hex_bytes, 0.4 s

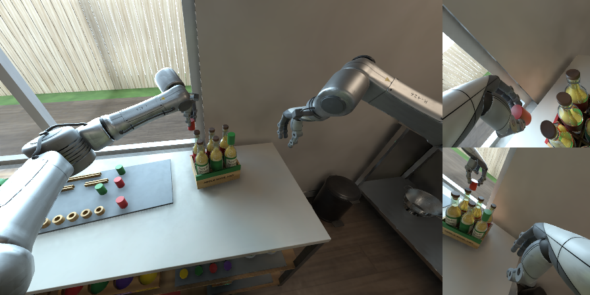R 226 355 460, 0 100 0, -17 0 99, 35, tips 14 25 134, 26 76 136, 7 77 135, -11 44 71. L -138 407 663, 0 100 -1, -16 -1 -99, 26, tips 15 -28 134, 26 -69 135, 7 -70 135, -11 -47 60. Base. Camera 1487, 0 65 76, 100 0 0

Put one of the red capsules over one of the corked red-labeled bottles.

7F77FE802800800800A9A800800800800800800800800800800800800BE77025A57FD8138C3E568008017F4800800800800800800800800800800800800
